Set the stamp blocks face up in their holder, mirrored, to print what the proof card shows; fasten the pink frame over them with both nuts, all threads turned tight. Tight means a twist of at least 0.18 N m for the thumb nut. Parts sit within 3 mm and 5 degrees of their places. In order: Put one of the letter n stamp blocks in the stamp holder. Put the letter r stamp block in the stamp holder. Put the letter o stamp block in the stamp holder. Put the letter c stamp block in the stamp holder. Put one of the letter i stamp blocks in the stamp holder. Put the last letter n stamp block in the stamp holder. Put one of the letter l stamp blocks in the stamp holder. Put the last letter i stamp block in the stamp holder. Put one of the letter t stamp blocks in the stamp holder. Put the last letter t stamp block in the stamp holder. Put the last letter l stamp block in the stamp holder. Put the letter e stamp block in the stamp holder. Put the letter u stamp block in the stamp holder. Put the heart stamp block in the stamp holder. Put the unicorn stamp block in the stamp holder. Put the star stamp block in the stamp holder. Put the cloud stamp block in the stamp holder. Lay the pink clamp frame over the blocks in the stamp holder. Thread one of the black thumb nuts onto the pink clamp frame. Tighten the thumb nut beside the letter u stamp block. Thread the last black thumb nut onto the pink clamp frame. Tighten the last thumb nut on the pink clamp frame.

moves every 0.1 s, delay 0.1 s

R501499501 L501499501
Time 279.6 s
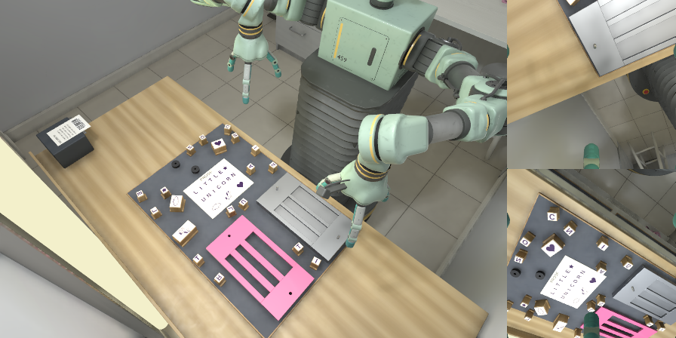C555 R496660440500600500575500434142t500418647i571541647m429541647e464623499 L551664338500600500425500566142t500582647i571459647m429459647e614616368

B501499497
B503497488
B506495475
B508492463
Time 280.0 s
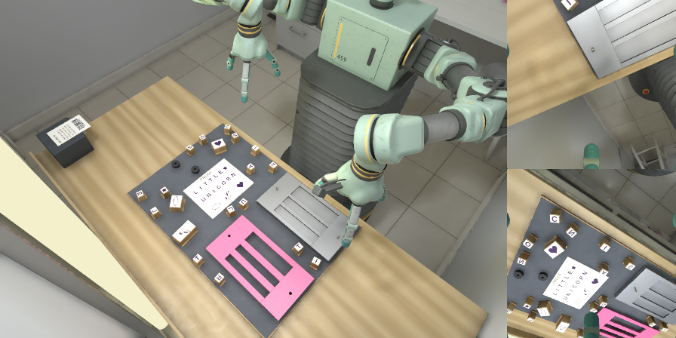C555 R493660443500600500573500432142t500418647i571541647m429541647e463623503 L545664339500600500427500568142t500582647i571459647m429459647e609616367

B511489451
B513487441
B515485433
B517484427
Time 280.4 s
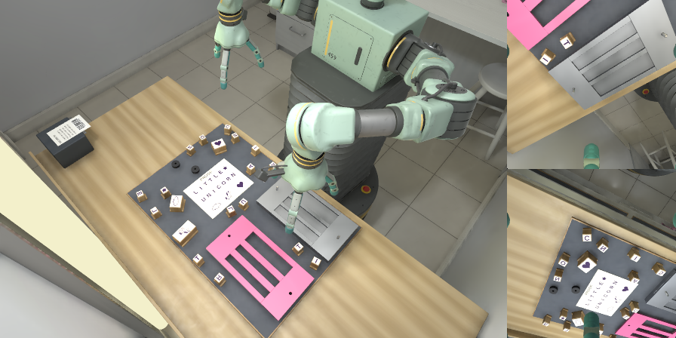C555 R478660460500600500561500421142t500418647i571541647m429541647e459623524 L513664349500600500439500579142t500582647i571459647m429459647e581616366

B518482422
B518482418
B518481418
B518482420
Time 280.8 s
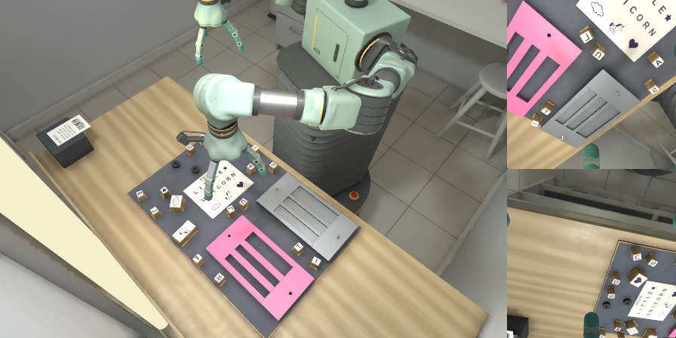C555 R463660487500600500542500409142t500418647i571541647m429541647e459623554 L472664371500600500458500591142t500582647i571459647m429459647e542616373

B517482424
B515484429
B514486436
B512488446
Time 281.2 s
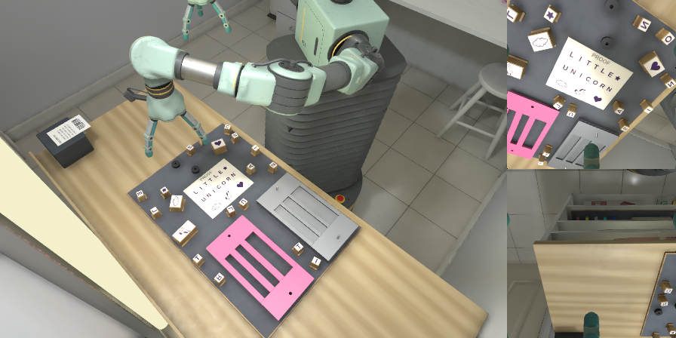C555 R455660515500600500522500402142t500418647i571541647m429541647e464623580 L440664400501600500478500598142t500582647i571459647m429459647e509616386

B510490457
L502499499 B507493468
B505496480
hold
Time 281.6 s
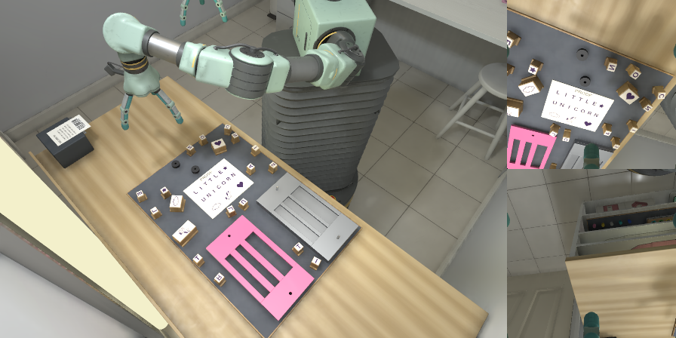C555 R454660529500600500512500401142t500418647i571541647m429541647e469623593 L427664416501600500488500599142t500582647i571459647m429459647e494616395

hold
hold
hold
hold
